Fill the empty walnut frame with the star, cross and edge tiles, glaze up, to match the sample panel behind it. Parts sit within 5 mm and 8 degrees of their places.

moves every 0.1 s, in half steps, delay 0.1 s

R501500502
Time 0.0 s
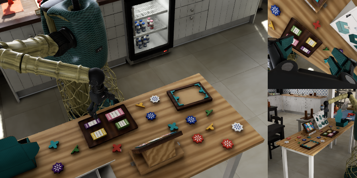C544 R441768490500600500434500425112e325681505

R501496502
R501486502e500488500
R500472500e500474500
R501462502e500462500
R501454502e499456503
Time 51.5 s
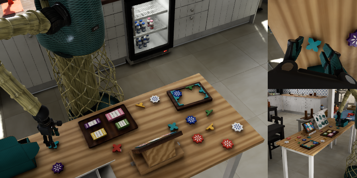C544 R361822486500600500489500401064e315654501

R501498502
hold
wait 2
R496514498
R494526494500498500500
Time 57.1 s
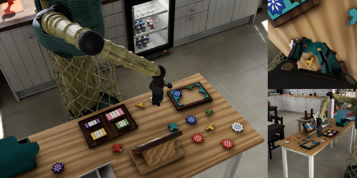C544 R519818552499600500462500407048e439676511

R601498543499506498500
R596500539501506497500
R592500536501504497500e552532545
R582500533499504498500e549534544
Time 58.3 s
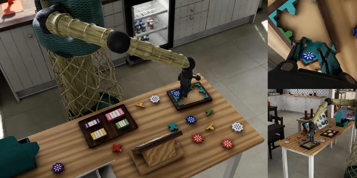C544 R562821571499600500456500410048e468695537

R500508500
hold
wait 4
R499500498
hold
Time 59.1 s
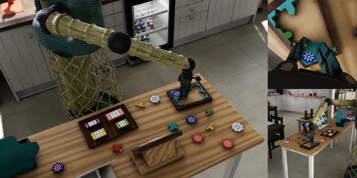C544 R562823571499600500456500410048e468696537

hold
hold
R500502500
R499506498500502500500e498508497
R499510498e497514495
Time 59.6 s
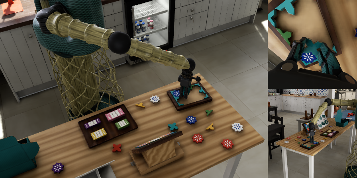C544 R562823570499600500455500410048e468696537

R500512500
R499512503
R499508503
R498504501
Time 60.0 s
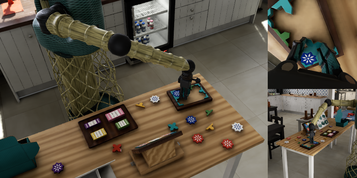C544 R562826570499600500455500411048e468699537

hold
hold
hold
R500500500500500500510
R500500500500500500508
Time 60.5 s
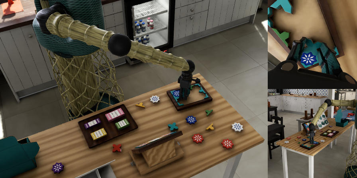C544 R561826570499600500455500411048e468699537

hold
hold
hold
hold
R498480501
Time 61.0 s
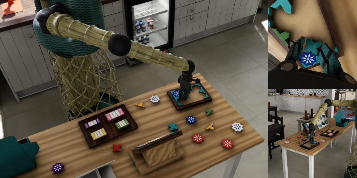C544 R561826570499600500455500411056e468699537

R498460501
R500452500
R499458503
R501468502e494482494
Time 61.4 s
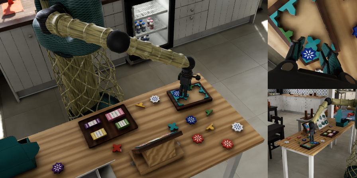C544 R561819570500600500455500411056e467694536

R500482500500500500500
hold
R500498500
hold
hold
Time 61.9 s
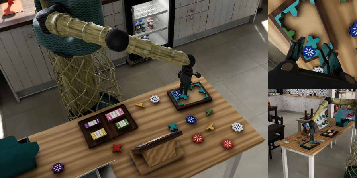C544 R561815570500600500455500411056e466691535

B503500504
B510500515
B520501530
R507504503 B531501545
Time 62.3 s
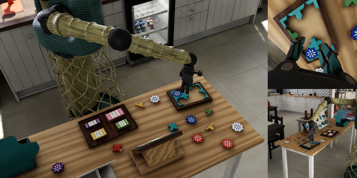C544 R566814574500600500458500409056e470691536

B539502555
R504502502 B544502564
B547503568
R499498503 B547503569
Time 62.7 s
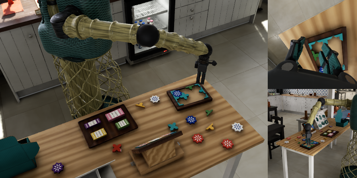C544 R594815598500600500474500403056e503691543

R501500502500498500500 B544503563
B537502554
B529501542
R494496499 B519501527
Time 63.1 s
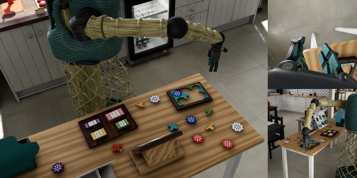C544 R617815626499600500493500400056e539691557

hold
R497498495
hold
hold
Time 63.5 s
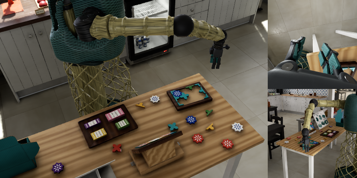C544 R620815630500600500496500400056e548691560

R501502502500502500500
hold
hold
hold
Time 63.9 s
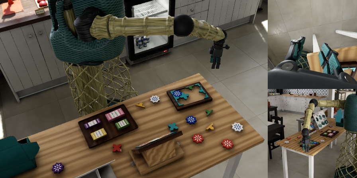C544 R620815631500600500495500400056e548691560

hold
R501500497
R493500478
R484500453500500500524
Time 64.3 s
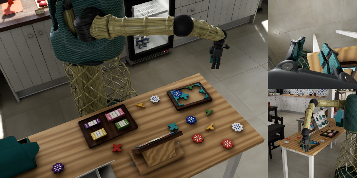C544 R620815630500600500495500400056e548691560

R476500425500498500500e481486436
R469502406500496500500e474482422
R465502397e470480419
R467502395500496500500e466484417
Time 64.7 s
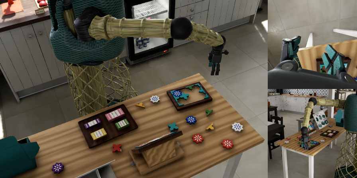C544 R615816613500600500497500400080e544687548

R466502394e464488417
R464502395501496502500e462488422
R461504394e459488424
R458504396500496500500e456486426
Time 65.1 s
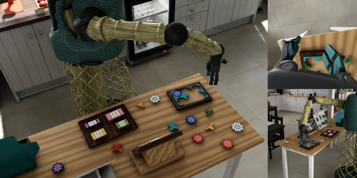C544 R608816590500600500499500400080e536683530

R453504400498496501500e454490427
R450506402498496501500e449490428
R448508403e449494431
R446510404500498500500
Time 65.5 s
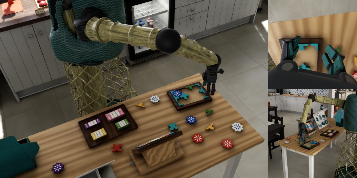C544 R598817568500600500502500400080e526681514

R440510405501496502500
R436510410e441494438
R434512411498496501500e436498436
R437512412e436498441
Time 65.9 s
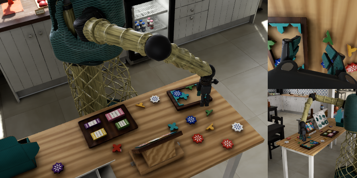C544 R585820548500600501505500400080e514679499

R442510420500496500500e442498449
R446510430e445500454
R454508439e452504462
R462506451498498501500e459504469
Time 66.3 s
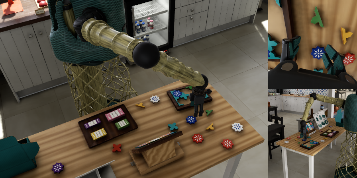C544 R573822531500600500507500400080e500679487

R472504463e470500479
R480504472e479502485
R488502484e487500491
R492502491e496500498
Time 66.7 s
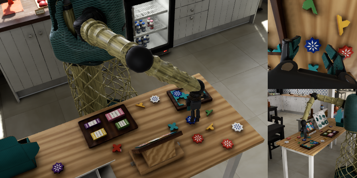C544 R567823523500600500508500400080e493679482

hold
hold
hold
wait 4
R499512503
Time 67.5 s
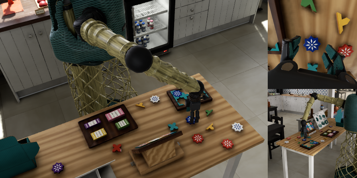C544 R567823522500600500508500400080e492679482

R498526504
R497530502
R498526501
R498520501
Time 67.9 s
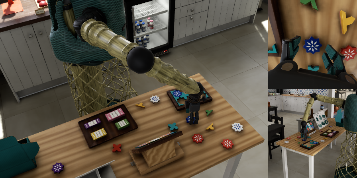C544 R566828522500600500508500400080e494681482

R498514501
R501508502
R501504502
R500502500
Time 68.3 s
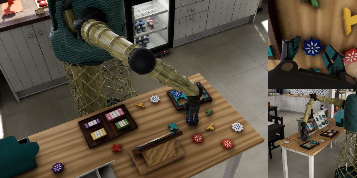C544 R566831522500600500508500400080e496683483

R498500501500500500472
hold
hold
hold
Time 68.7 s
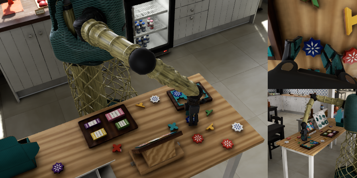C544 R566832523500600500508500400062e496683483

hold
hold
R501478502500502500500e490490495
R504456507e484478494
R513440527500504500500e495468503
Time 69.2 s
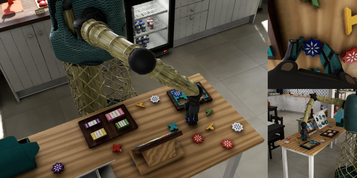C544 R566830523500600500507500400062e495682483

R523440552500506500500e513466518
R537454574500506500500e539474535
R543478586499506503500e559488548
R546492591501506502500e565496554
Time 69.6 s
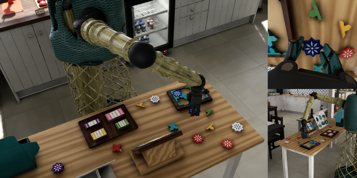C544 R571819532500600500504500400062e498676486

R545496590500508500500e562502553
R539498584e555504550
R538498578502506499500e550502549
R534502568502506499500e545508545
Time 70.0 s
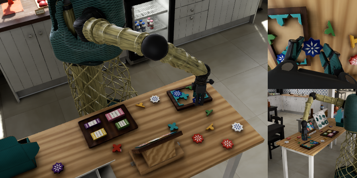C544 R580818551499600500499500400062e511676498

R530502562e540510541
R525504550500504500500e535510537
R521508544e530512533
R516510537499502498500e523512525
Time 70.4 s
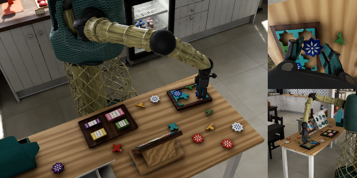C544 R586818565499600500495500400062e520677507

R513512527501502497500e516510518
R507514515502502499500e513512513
R503514505e510514508
R502510503e505508504
